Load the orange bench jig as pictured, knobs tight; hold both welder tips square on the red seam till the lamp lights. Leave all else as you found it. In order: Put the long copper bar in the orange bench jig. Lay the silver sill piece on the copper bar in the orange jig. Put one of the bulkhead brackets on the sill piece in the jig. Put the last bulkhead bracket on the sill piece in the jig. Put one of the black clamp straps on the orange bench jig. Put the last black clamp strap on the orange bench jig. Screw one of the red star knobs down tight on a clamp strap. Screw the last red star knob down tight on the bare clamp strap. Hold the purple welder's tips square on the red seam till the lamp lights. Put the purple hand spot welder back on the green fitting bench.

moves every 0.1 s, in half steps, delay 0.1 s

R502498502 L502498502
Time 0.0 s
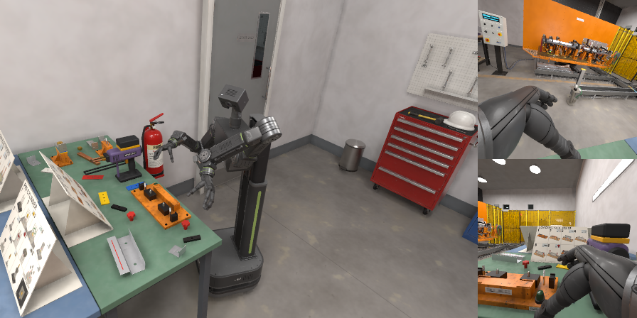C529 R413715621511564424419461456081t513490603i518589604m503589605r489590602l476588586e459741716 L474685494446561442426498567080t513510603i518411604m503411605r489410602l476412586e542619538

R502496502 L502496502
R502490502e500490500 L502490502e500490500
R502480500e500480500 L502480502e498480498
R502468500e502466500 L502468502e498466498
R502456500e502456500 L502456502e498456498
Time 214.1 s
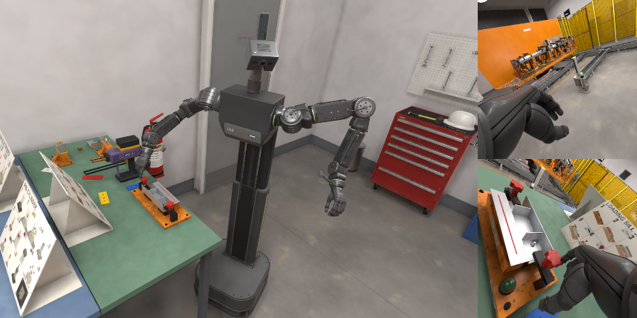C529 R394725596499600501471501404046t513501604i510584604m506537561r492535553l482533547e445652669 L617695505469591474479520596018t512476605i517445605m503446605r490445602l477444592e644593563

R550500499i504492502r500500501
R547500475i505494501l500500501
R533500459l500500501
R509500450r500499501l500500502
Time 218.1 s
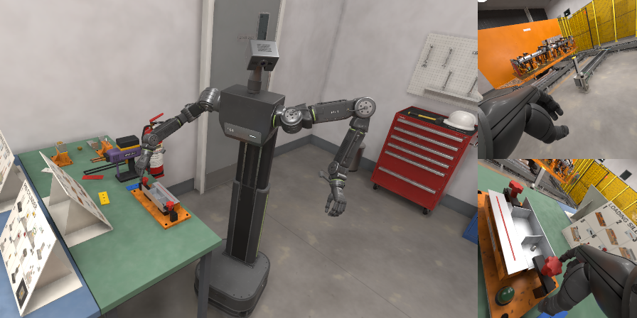C529 R392726592500600501472501404048t513501604i514586604m506537562r492534555l482533550e444656666 L617695505469591474479520596018t512476605i517445605m503446605r490445602l477444592e644593563

R533500537i497493501
R546500517i499490502
R550500497i502489502
R547500475i503493501
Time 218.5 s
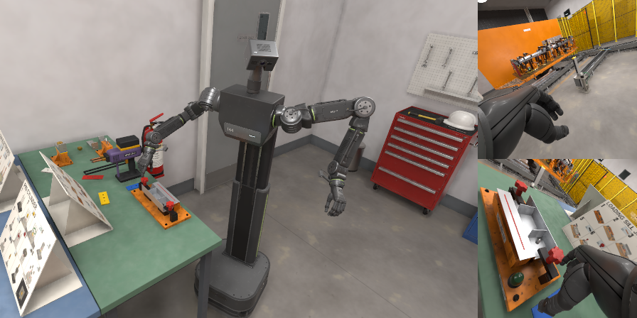C529 R397726597499600501471501404044t513501604i510579605m506537562r492534555l482533550e450655669 L616695506469591474479520596018t512476605i517445605m503446605r490445602l477444592e644593563

R533500457i503497500
R509500448
R487500450i502504500
R465500463i501506500
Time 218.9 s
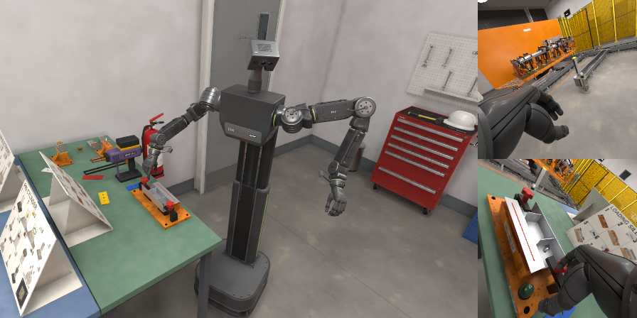C529 R402726591499600501471501404039t513501604i513569606m506537562r492534555l482533550e449658667 L617695506469591474479520596018t512476605i517445605m503446605r490445602l477444592e644593563

R452500479i500510500
R446502503i499511499
R450502519i497508499
R466502521
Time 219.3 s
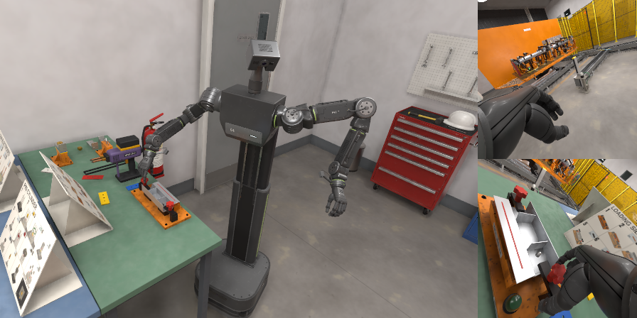C529 R394726589500600501472501404045t513501604i516581605m506537562r492534555l482533550e444658664 L617695505469591474479520596018t512476605i517445605m503446605r490445602l477444592e644593563

Ri497500500
Ri497496500
R502498502i497495500
Ri498495500
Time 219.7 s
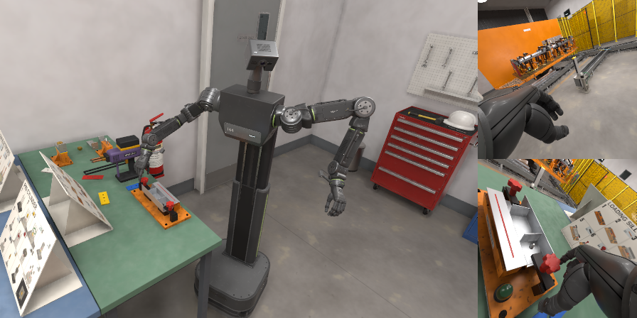C529 R392726590500600501472501404045t513501604i512581604m506537562r492534555l482533550e443657664 L617695505469591474479520596018t512476605i517445605m503446605r490445602l477444592e644593563

Ri499495501
R500500506
R500500510i501496501
R500498514i502496501
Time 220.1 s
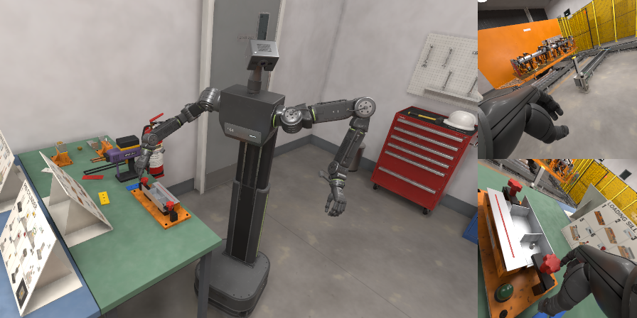C529 R392726591500600501472501404044t513501604i510578605m506537562r492534555l482533550e443657665 L617695505469591474479520596018t512476605i517445605m503446605r490445602l477444592e644593563

R500498514
R502498514
R504500514i501497500
R506500514
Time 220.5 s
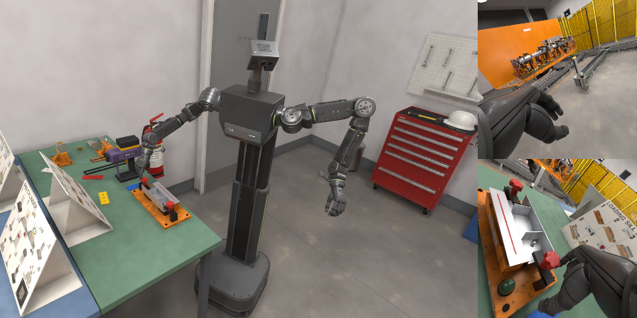C529 R392725593500600501472501404045t513501604i512579605m506537562r492534555l482533550e444656666 L617695505469591474479520596018t512476605i517445605m503446605r490445602l477444592e644593563

R508500516i502494500
R508500516
R512500514i502492501
R514500512
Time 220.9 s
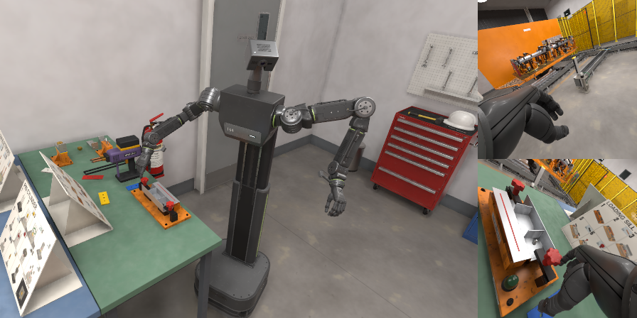C529 R393726595500600501471501404046t513501604i512581604m506537562r492534555l482533550e446655667 L617695505469591474479520596018t512476605i517445605m503446605r490445602l477444592e644593563

R518498510i502490502
R500498498i503489502
Ri504488502
Ri504488502
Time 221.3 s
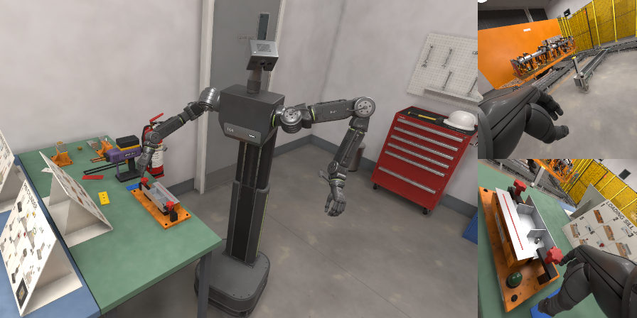C529 R393725596500600501471501404043t513501604i512576605m506537562r492534555l482533550e446655667 L617695505469591474479520596018t512476605i517445605m503446605r490445602l477444592e644593563

Ri503493501
Ri502497501
Ri502501500
R500502498t500501500i501503500
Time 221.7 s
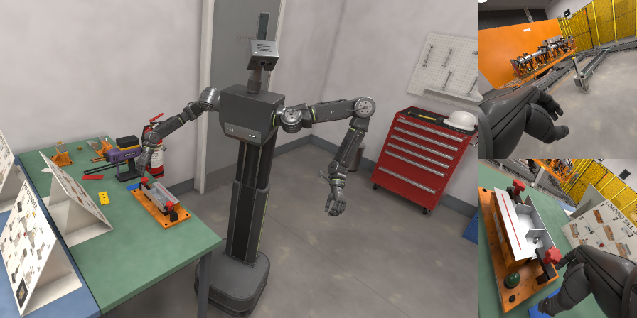C529 R393725596500600501471501404039t513501604i514568606m506537562r492534555l482533550e446655667 L617695506469591474479520596018t512476605i517445605m503446605r490445602l477444592e644593563

R496502502i501505499
R490504500i500506499
R482504480i500507499
R483502458i499507499
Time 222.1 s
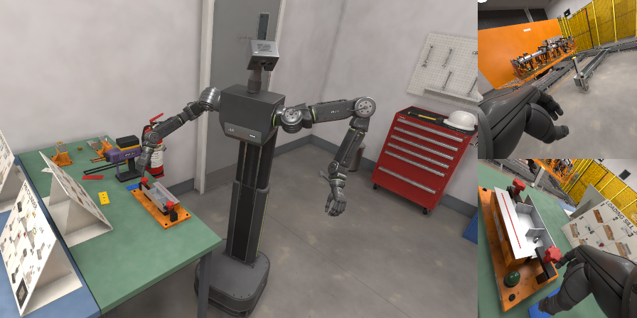C529 R392726596500600501472501404040t513502604i514573605m506537562r492534555l482533550e445656666 L617695506469591474479520596018t512476605i517445605m503446605r490445602l477444592e644593563

R497500442i499505500
R515498440500498500500t500503500i499500500
R525498451500488500500t500505500i500493500
R525498463498478500500t500512500i500485500m500500498r500500498l500500498
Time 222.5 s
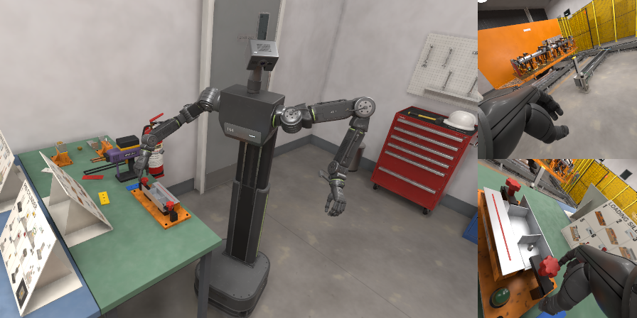C529 R394726585500600501475501403037t513505604i513572605m506537562r492534555l482533550e441658663 L617695505469591474479520596018t512476605i517445605m503446605r490445602l477444592e644593563

R517500476498464500500t501521499i501477498m500500497
R506500486498458500500t500503500i500498500m500500501r500500501l500500501
R500500494498460498500i499500500r500500501l500500501
R496500498498468498500i499508500r500500502
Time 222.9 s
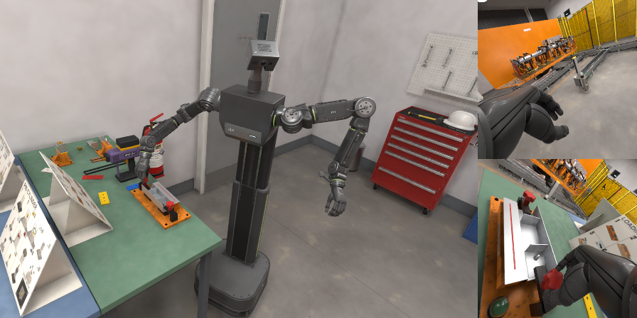C529 R395726583500600500498500400026t513512605i513564605m506537562r492534555l482533550e436656660 L617695505469591474479520596018t512476605i517445605m503446605r490445602l477444592e644593563

R498500500498480498500
R500500500500490500500t500503500i500496500
Rt500506500i500495500l501500501
hold
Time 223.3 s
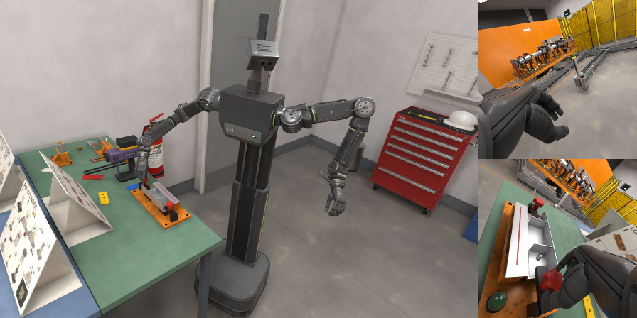C529 R395726583500600500504500400023t513514605i512563605m506537562r492534556l482533550e434656659 L617695505469591474479520596018t512476605i517445605m503446605r490445602l477444592e644593563

Rt500505500i500495500
Rt500504500i500495500
Rt500499500i500495500
Ri500495500
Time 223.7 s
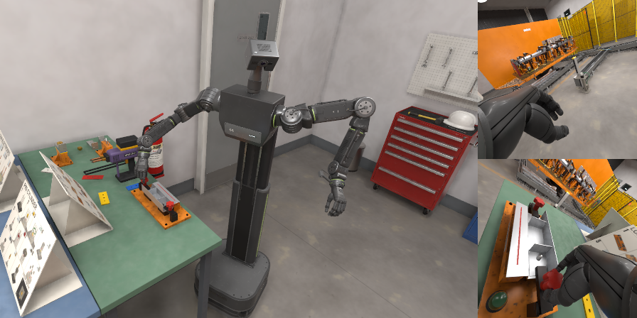C529 R395726583500600500504500400020t513515605i512559606m506537562r492534556l482533550e434656659 L617695505469591474479520596018t512476605i517445605m503446605r490445602l477444592e644593563

Rt500508499i501493499m500500499r500500499l500500499
Rt501516497i502486496m500500497r500500497l500500498
Rt501517497i502486496
Rt502517496i502485495m500500497l501500498
Rm500500497r500500498l501500498
Ri502484495r500500498
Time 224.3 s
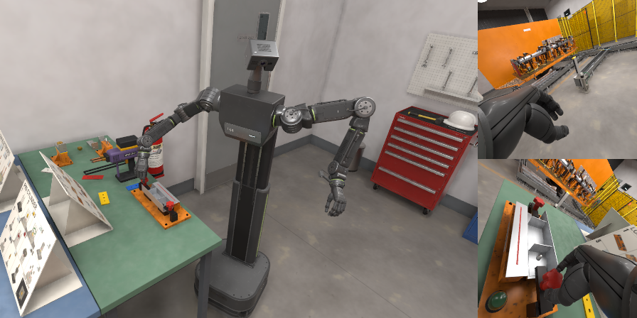C529 R395726583500600500504500400016t512518604i512557605m506537558r492534553l483533547e434656659 L617695505469591474479520596018t512476605i517445605m503446605r490445602l477444592e644593563

Rm500500497r500500498l500500498
Rt503517496i503483495r500500498l500500498
Rt503520495i503480494m500500497r500500498
Rt504525492i505476491r500500498l500500498
Ri504475491m500500498r500500498
Rt504528490i503472488m500501498r500501498l500501498
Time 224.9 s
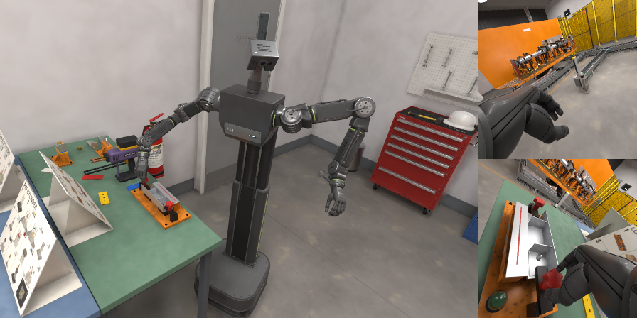C529 R394726583499600500504500400015t511519604i520556606m506537554r492533550l482533545e434656659 L617695505469591474479520596018t512476605i517445605m503446605r490445602l477444592e644593563

Rt510531488i494472485
Rt514531488i494472485
R502498500500502500500t514532487i501470485r500501499l500501499
R498496502500516500500i504471486
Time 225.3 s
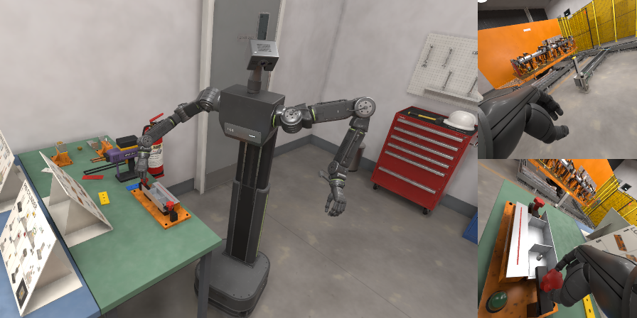C529 R395726583500600500505500400015t508519604i514555605m506538553r492534548l482534543e434656659 L617695505469591474479520596018t512476605i517445605m503446605r490445602l477444592e644593563

R500496504500532500500
R502496504500544500500
R502496504500548500500t510532487r499501499
R502496502500548500500
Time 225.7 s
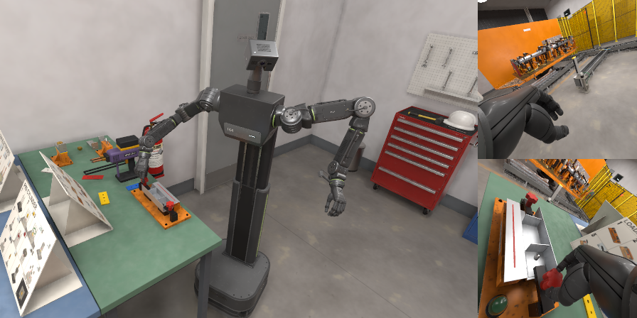C529 R395726583500600501487501401015t511520604i513557605m506538553r492535547l482535543e438657661 L617695505469591474479520596018t512476605i517445605m503446605r490445602l477444592e644593563

R502496502500548500500
R502496502498548500500
R502496502498550500500
R502496502500550502500
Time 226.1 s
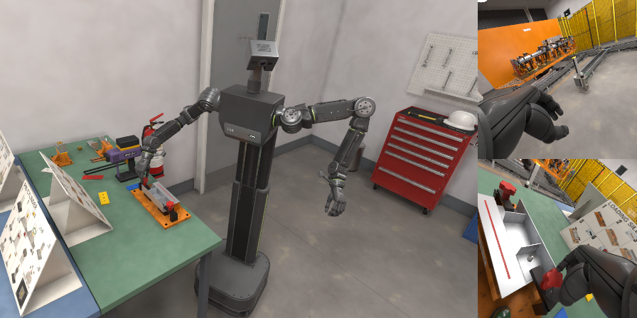C529 R395726583500600500460500408014t510521604i513557605m506538553r491536547l482535542e446662662 L617695505469591474479520596018t512476605i517445605m503446605r490445602l477444592e644593563

R502496502500550502500
R500496504500548500500t515531487
R500496504500548500500
R500496504500540500500
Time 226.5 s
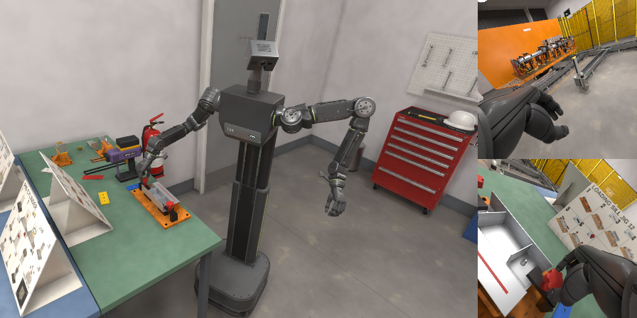C529 R395726583500600500437500422014t507521604i514557605m506538553r491536547l482535542e456671658 L617695505469591474479520596018t512476605i517445605m503446605r490445602l477444592e644593563

R500496504500530500500t518531487
R500496504502522500500
R500496506502520500500t521532486
R500496506502520500500
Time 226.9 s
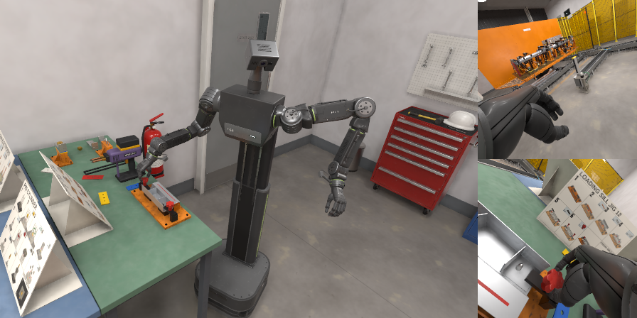C529 R395726583500600500425500434013t505522603i515557605m506538553r491536547l482535542e461675655 L617695505469591474479520596018t512476605i517445605m503446605r490445602l477444592e644593563

R500496504502520500500t510530488i503469485
R500496504502520500500
R500496506500520500500
R500496506500520500500
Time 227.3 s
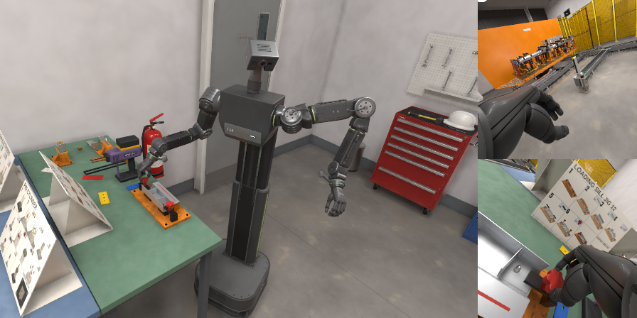C529 R395726582500600500419500441013t503522603i515557605m506538553r491536547l482535542e464678652 L617695505469591474479520596018t512476605i517445605m503446605r490445602l477444592e644593563

R500496506502518500500
R500496508502518500500
R500496508502520500500
R498496508502528500500
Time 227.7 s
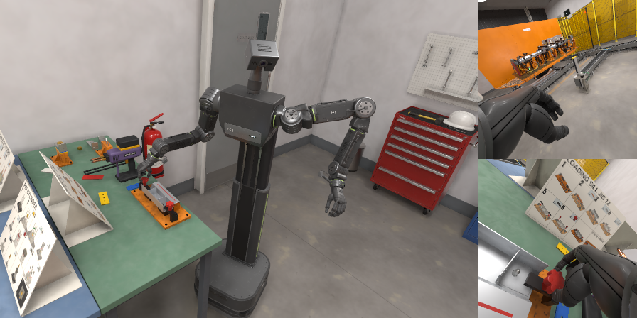C529 R395726582500600499414500449012t500523602i516557606m506538553r491536547l482535542e467680649 L617695505469591474479520596018t512476605i517445605m503446605r490445602l477444592e644593563

R498496508502538500500
R500496508502536500500
R500496510502530498500e515516472
R500496510504522498500e504508484
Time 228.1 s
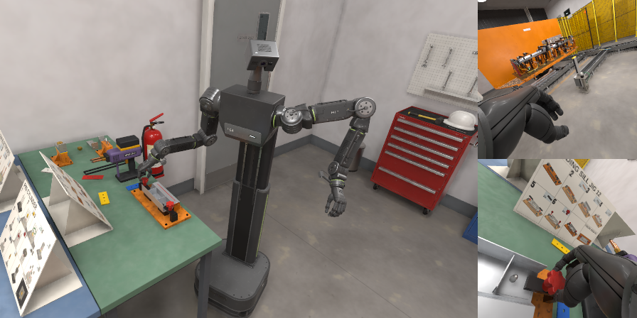C529 R395726582500600498406499466010t496525601i517556606m506538553r491536547l482535542e472684643 L617695505469591474479520596018t512476605i517445605m503446605r490445602l477444592e644593563

R498496512504520498500e498504490
R500496512504520500500e500504488
R500496512504520500500e500506488
R500496512504520498500e498506488
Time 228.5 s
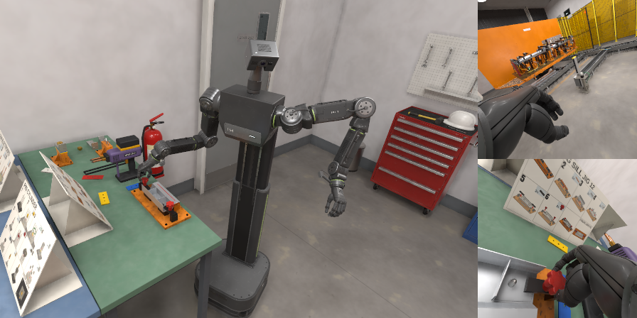C529 R395726582500600498403499475009t495525601i517556606m506538553r491536547l482535542e472684642 L617695505469591474479520596018t512476605i517445605m503446605r490445602l477444592e644593563

R500496512504520498500e496506488
R500496512504520498500e496504488
R500496512504522498500t520528490i501468484e496506488
R500496512504522498500e496506488
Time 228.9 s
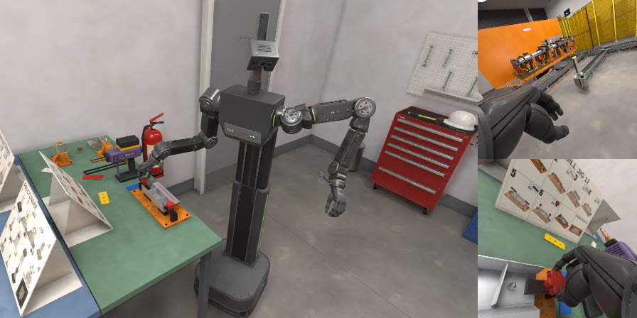C529 R395726582500600498402499482008t495526600i518556606m506538553r491536547l482535542e472685641 L617695505469591474479520596018t512476605i517445605m503446605r490445602l477444592e644593563

R500496512504520498500e496506488
Re498504490
R500496514504510498500
hold
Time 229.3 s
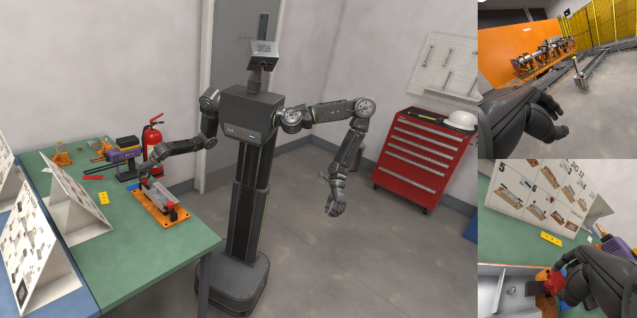C529 R395726581500600498400500490007t493527600i518555606m506538553r491536547l482535542e472685639 L617695505469591474479520596018t512476605i517445605m503446605r490445602l477444592e644593563

hold
R500498504500500500500t523528491i500468484
hold
hold
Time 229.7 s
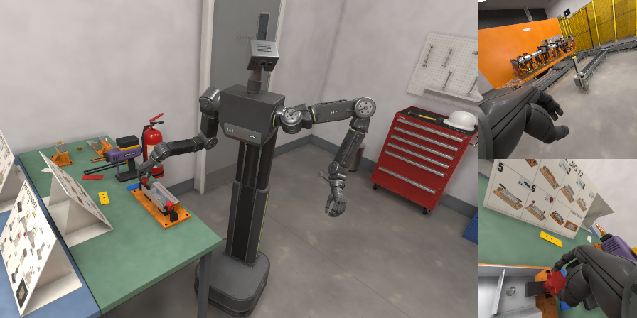C529 R395726581499600497401499489006t493527600i518553606m506538553r491536547l482535542e472685640 L617695505469591474479520596018t512476605i517445605m503446605r490445602l477444592e644593563

Rt524530489i501468483
R500500502500500500500
hold
hold
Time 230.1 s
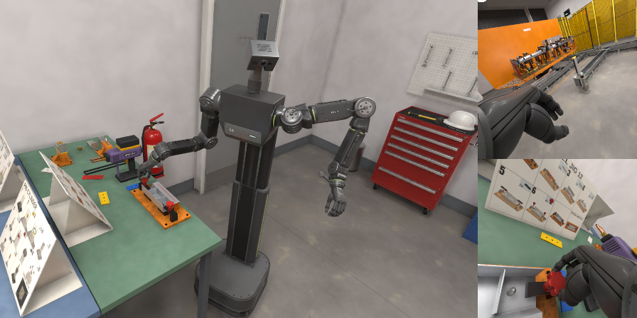C529 R395726581499600495401498488006t492527600i517553606m506538553r491536547l482535542e472685640 L617695505469591474479520596018t512476605i517445605m503446605r490445602l477444592e644593563

Rt525531489i502467482
R500500502500500500500
hold
hold
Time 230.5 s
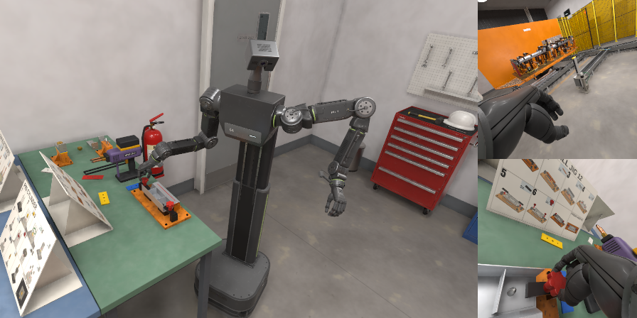C529 R395726581498600494401498487006t492527600i517553606m506538553r491536547l482535542e472685641 L617695505469591474479520596018t512476605i517445605m503446605r490445602l477444592e644593563

Rt526532488i502466482
Rt520527492i501470485
R500498506510502496500t509510499i499489496
R500498512514494496500t500499500i500501500
R500498512512486496500t500499500i500501500
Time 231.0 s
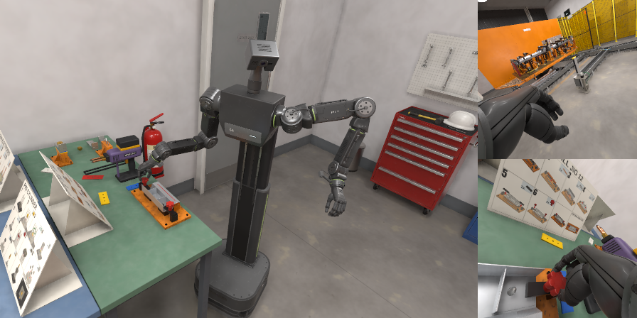C529 R395726581500600497401499486007t492526600i518554606m506538553r491536547l482535542e471685641 L617695505469591474479520596018t512476605i517445605m503446605r490445602l477444592e644593563

R500494512506482498500t500498500i499502500
R498476510502486500500t500498500i499502500
R498450504498490502500t502494500i499503499m500500501r500500501l500500501
R496420490490486506500t510490503i497508499m500499504r500500503
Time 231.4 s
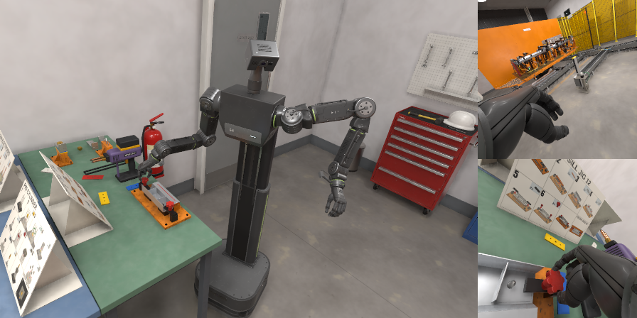C529 R395722582500600500403500477013t492523600i518559607m506538553r491536547l482535543e468683644 L617695505469591474479520596018t512476605i517445605m503446605r490445602l477444592e644593563

R499398470480478510500t512486503i496514498m500500505r501497504l500499503
R499386452470468513500t512488503i496511499m500500505r500499505l501498504
R499382442464460515500t511492502m500500505r500499503l501499505
R497378436460458517500t508497501r500500502l500500503e459470535
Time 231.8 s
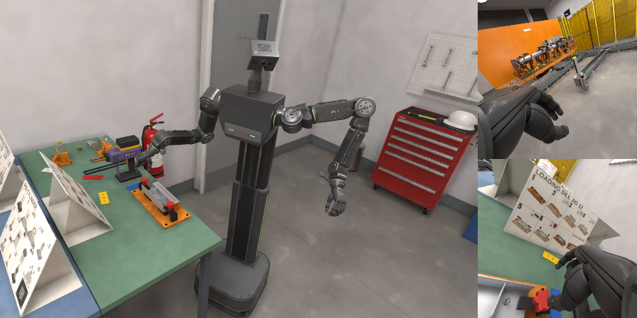C529 R395701574494598481410486460033t508509604i513571605m506537560r492534552l482533547e464680649 L617695505469591474479520596018t512476605i517445605m503446605r490445602l477444592e644593563

R495378436458456519500t506499500i499500500m499499503r500500502l500500502
R495378436456456519500t503500500
R495380436456456517500m500500502r500500502l500500501
R497384438458458517500m500500501r500500502l500500501
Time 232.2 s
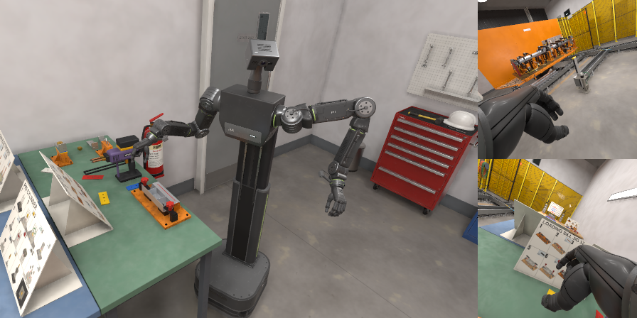C529 R394680562492589456425465444033t512508604i513571605m505537562r492534554l482533549e455674653 L617695505469591474479520596018t512476605i517445605m503446605r490445602l477444592e644593563

R495392442462460515500
R495412452468468513500
R497436464476476509500
R496462480
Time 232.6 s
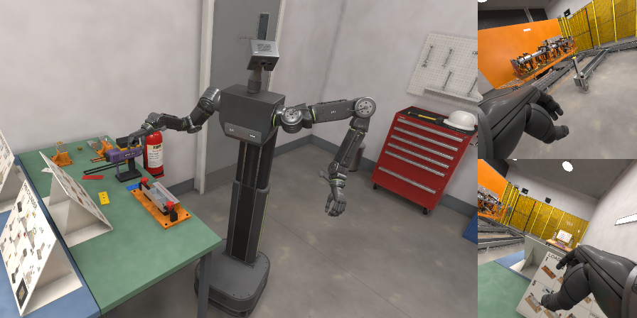C529 R394665553495580440439450439033t512508604i513571605m505537562r492534555l482533550e446669654 L617695505469591474479520596018t512476605i517445605m503446605r490445602l477444592e644593563

R498482492492494502500
hold
hold
hold
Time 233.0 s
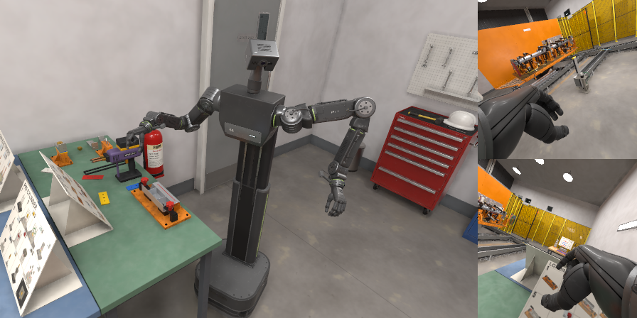C529 R394664553496578438440449439033t512508604i513571605m505537562r492534555l482533550e444669654 L617695505469591474479520596018t512476605i517445605m503446605r490445602l477444592e644593563

hold
B498496498
B495490495
B491481492
B487473489
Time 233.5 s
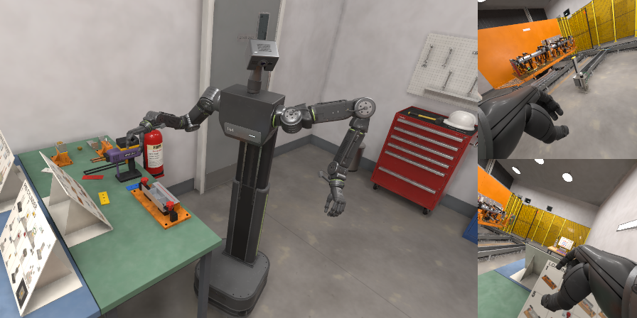C529 R392664557495579438439449439033t512508604i513571605m505537562r492534555l482533550e443669659 L614696507468591475481520596018t512476605i517445605m503446605r490445602l477444592e640593565

B483465485
B479459482
B476453479
B473447477
